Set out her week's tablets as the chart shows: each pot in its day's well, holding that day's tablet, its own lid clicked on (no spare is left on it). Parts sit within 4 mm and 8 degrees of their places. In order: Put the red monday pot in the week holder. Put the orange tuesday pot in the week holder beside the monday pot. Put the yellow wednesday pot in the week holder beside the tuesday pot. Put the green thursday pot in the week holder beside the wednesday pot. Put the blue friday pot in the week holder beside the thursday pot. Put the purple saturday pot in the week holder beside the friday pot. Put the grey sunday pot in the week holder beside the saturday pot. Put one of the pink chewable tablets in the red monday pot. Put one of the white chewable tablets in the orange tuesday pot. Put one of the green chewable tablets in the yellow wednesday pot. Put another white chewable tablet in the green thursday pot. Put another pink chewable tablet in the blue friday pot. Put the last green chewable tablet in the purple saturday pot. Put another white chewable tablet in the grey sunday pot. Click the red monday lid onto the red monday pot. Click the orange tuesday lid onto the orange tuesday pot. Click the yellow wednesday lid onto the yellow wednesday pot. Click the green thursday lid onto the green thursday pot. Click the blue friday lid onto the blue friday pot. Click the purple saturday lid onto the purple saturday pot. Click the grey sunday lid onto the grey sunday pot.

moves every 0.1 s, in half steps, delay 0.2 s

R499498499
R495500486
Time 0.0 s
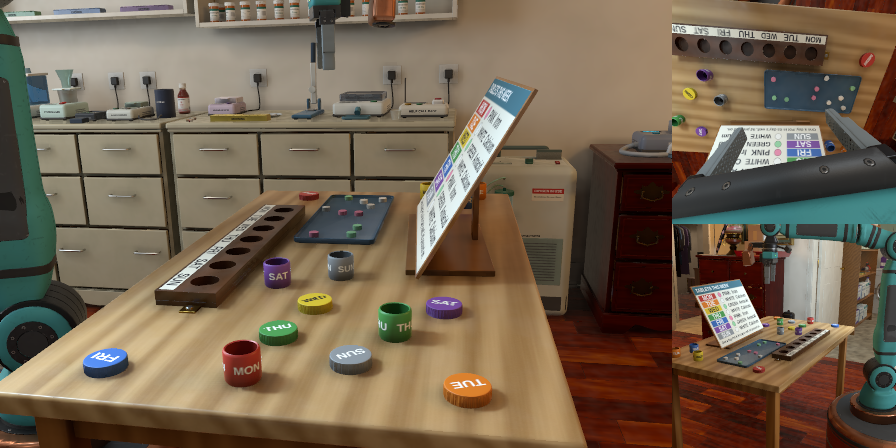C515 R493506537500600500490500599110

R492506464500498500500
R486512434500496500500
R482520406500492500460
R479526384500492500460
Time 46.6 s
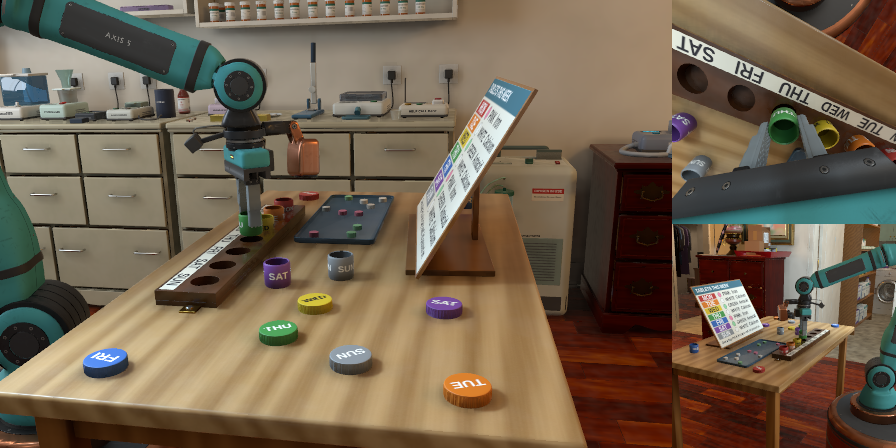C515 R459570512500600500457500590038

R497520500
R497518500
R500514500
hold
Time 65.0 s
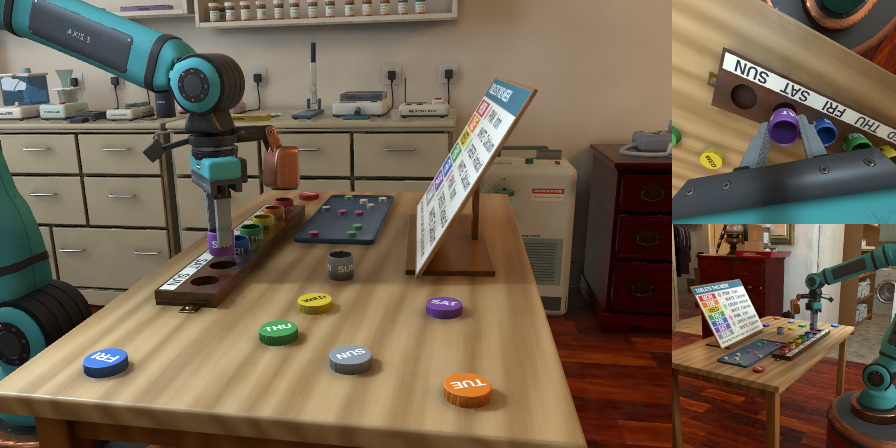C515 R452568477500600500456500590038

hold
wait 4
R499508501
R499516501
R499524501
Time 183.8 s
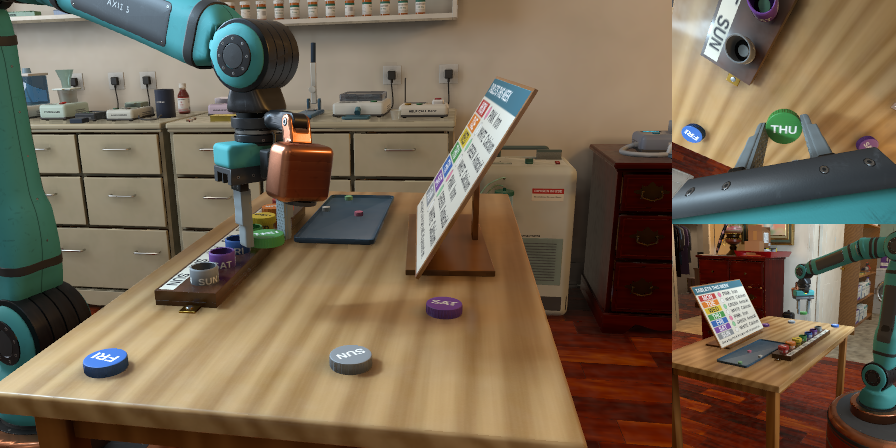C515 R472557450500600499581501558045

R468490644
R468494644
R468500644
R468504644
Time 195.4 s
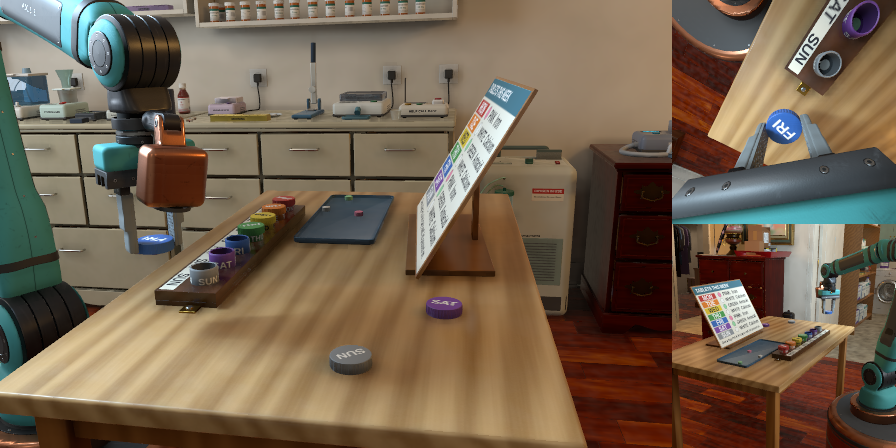C515 R441555441499600499581501559045

R536500642
R536504642
R538510641
R538514641
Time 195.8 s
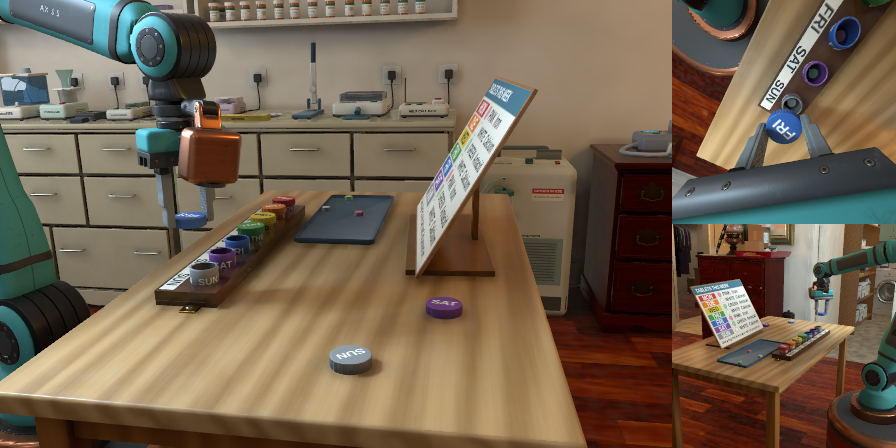C515 R447555464499600499581501559045

R534520631
R531524615
R522528588
R515528559
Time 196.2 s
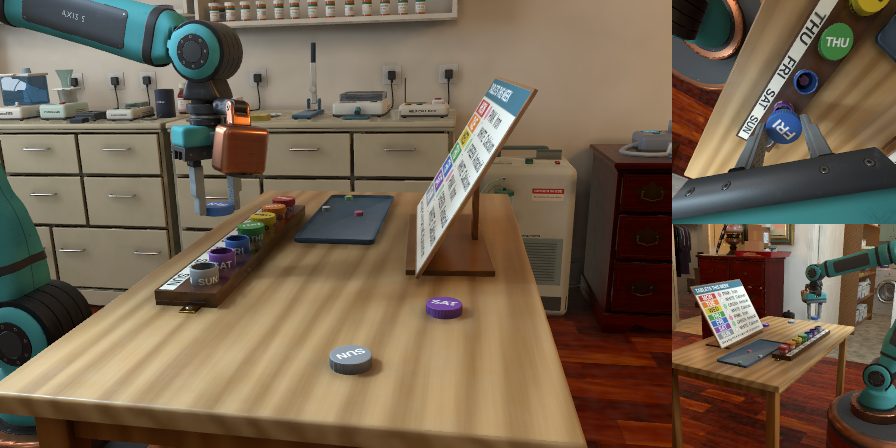C515 R453557485499600499581501559045

R507520532
R502512514
hold
hold
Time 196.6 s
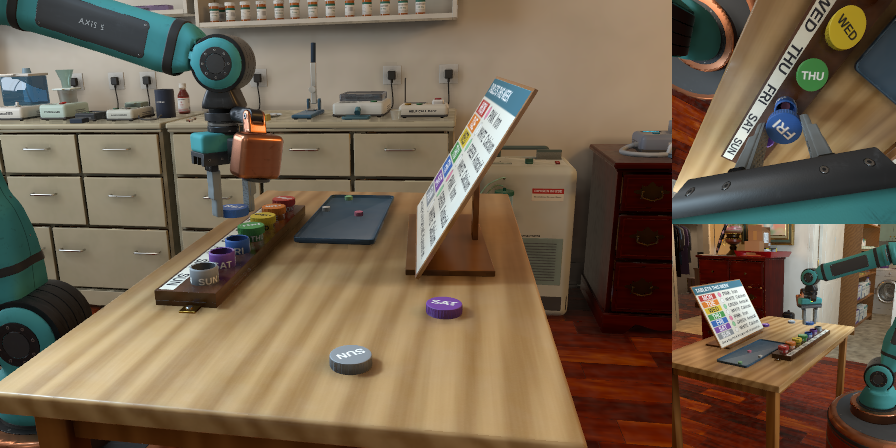C515 R455561494500600500581500559045

hold
hold
hold
hold
R499498499
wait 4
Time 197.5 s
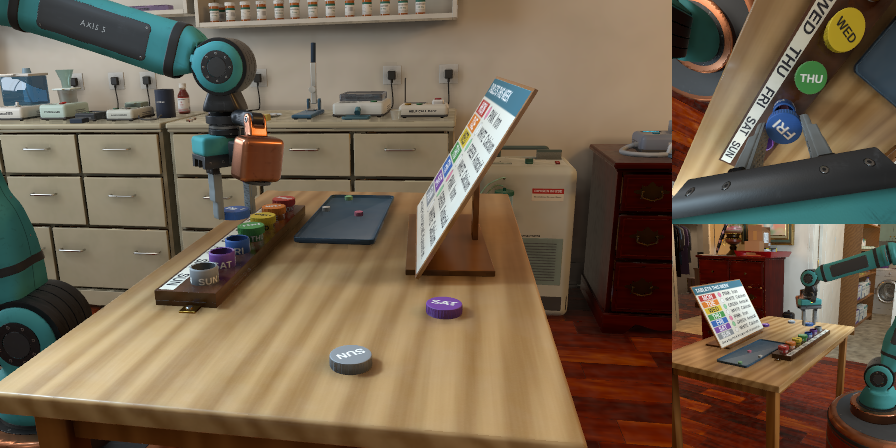C515 R455561495500600500581500559045

hold
R499522499
R499544499
R500554500
R500548500
R499534501
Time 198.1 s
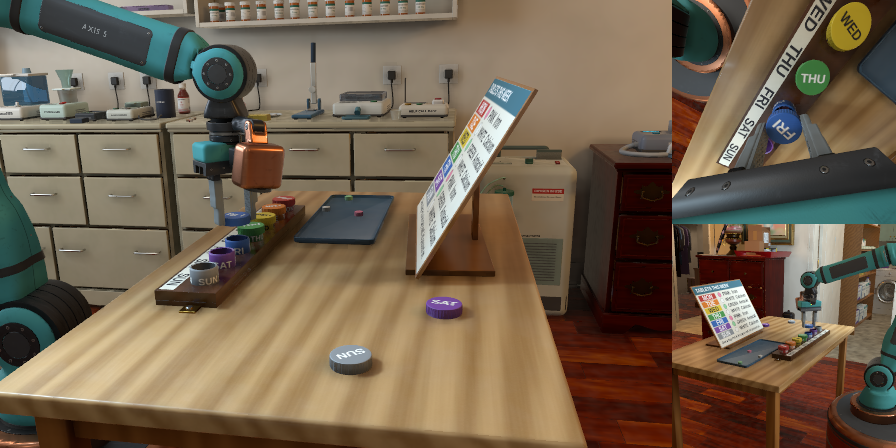C515 R455567494499600500581500559045

R497528500
R497526500
R499524499
R497522500
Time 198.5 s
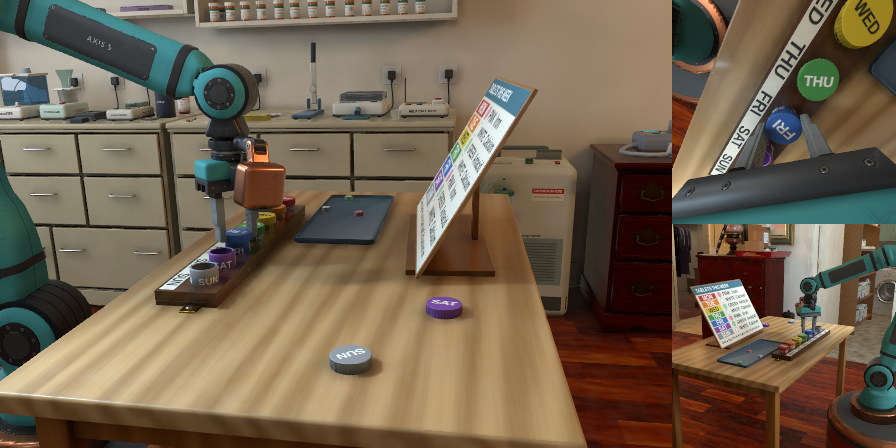C515 R455572495500600500581500559045

R497518500
R497518500
hold
R497510500500500500500
R497502500
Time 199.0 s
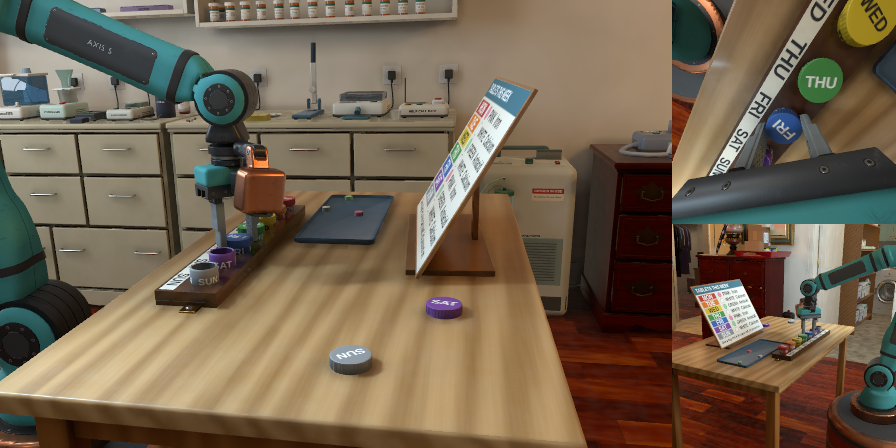C515 R455573494500600500581500559045

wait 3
R499502501500500500510
hold
hold
R499498499
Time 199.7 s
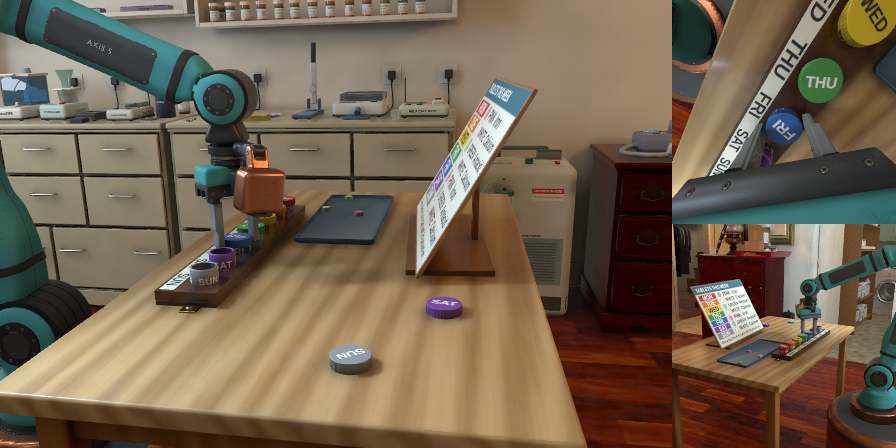C515 R455574495500600500581500559055

hold
hold
hold
R501476499
R507454493
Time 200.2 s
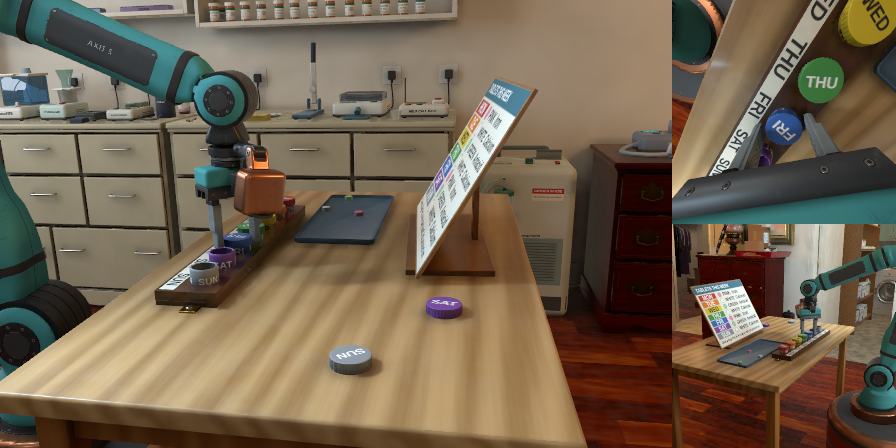C515 R455574494500600500581500559055

R528434477
R550428460500500500505
R578438440
R599452427
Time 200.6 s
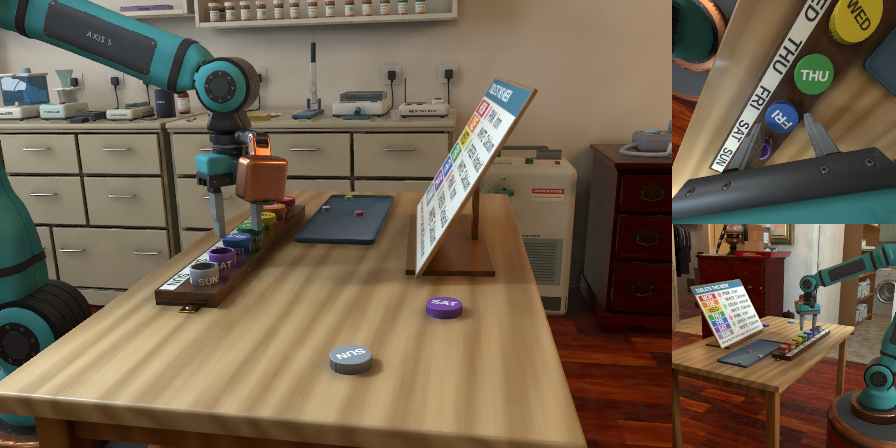C515 R459566492500600500581500558059

R609466418
R614476414
R614482414
R614486414
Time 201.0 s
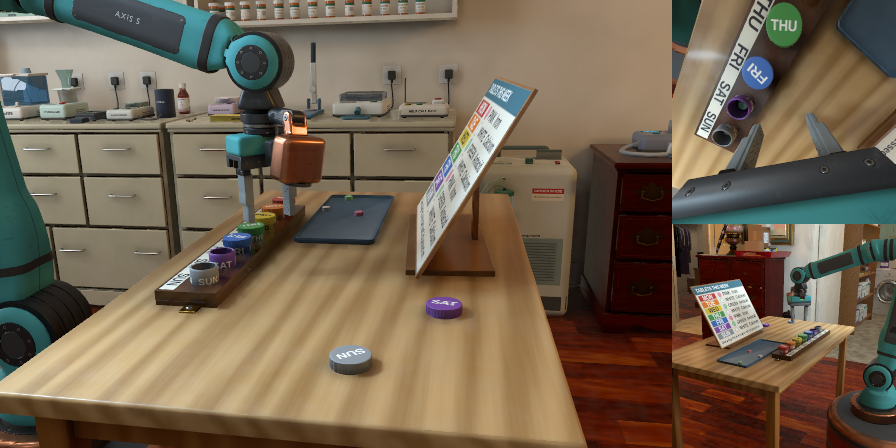C515 R475559480500600501581500559060

R615490413
R615496413
R615500413
R615506413
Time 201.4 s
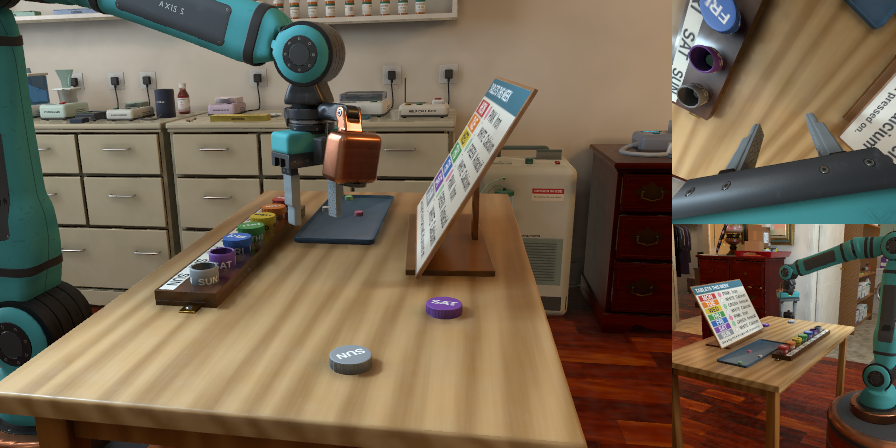C515 R493558467500600501581500559060

R614512414
R614516414
R612522415
R609528418
